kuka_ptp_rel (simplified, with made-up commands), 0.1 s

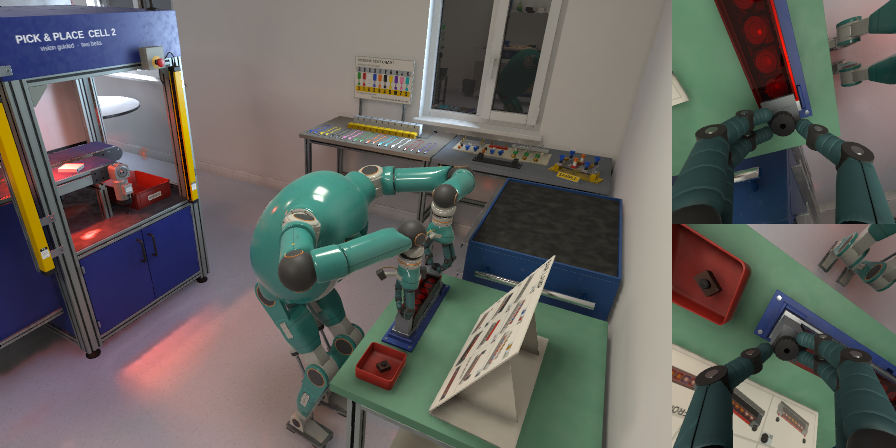R joints 111 87 -66 118 -73 95 114, 440 -254 102, 1 1 -100, -58 81 0, 25, tips 0 -21 145, 12 21 147, -12 22 146. L joints 120 44 -66 105 -78 99 -110, 433 11 102, 0 0 -100, -95 32 0, 25, tips 0 22 145, 12 -21 146, -12 -19 145. Torso joints 383. Base. Camera 773 -1204 874, -45 77 -46, 86 51 1

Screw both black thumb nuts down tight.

R: PTP_REL {A1 -0.23, A2 -0.01, A3 0.51, A4 0.04, A5 -0.05, A6 0.17, A7 -12.16}
R: GRIP(26.8)
R: SET_thumb({thumb_x 0.0, thumb_y -1.5, thumb_z 0.1})
L: PTP_REL {A1 1.06, A2 0.14, A3 -1.16, A4 -0.07, A5 0.60, A6 -0.73, A7 12.19}
L: GRIP(26.5)
L: SET_thumb({thumb_x 0.0, thumb_y 1.3, thumb_z 0.6})
L: SET_index({index_x 0.0, index_y -1.3, index_z 0.7})
L: SET_middle({middle_x 0.0, middle_y -0.9, middle_z 0.5})
